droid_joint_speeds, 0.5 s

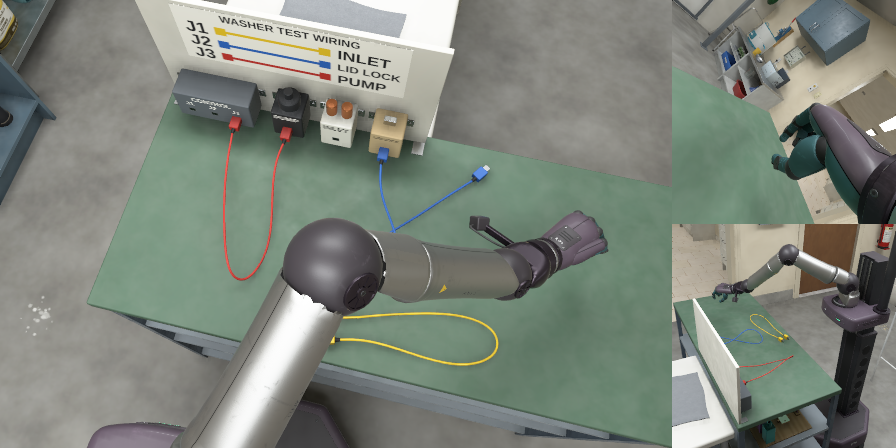R joints 20 64 -31 79 5 -22 8, 604 -488 108, 18 -51 -84, 74 -49 46, 11, tips 15 28 124, 15 65 125, 7 44 74, -10 41 66, -21 40 59. Torso joints 807. Base. Camera 216 -147 987, 34 8 -94, 23 -97 0

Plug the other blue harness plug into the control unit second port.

[0.00, 0.05, 0.01, -0.03, -0.46, -0.38, -0.14, 0.88, 0.000, 0.000, 0.000, 0.000, 0.000, 0.000, 0.000, 0.000, 0.000, 0.000, 0.000, 0.000, 0.000, 0.000, 0.000, 0.000, 0.000, 0.000, 0.000]
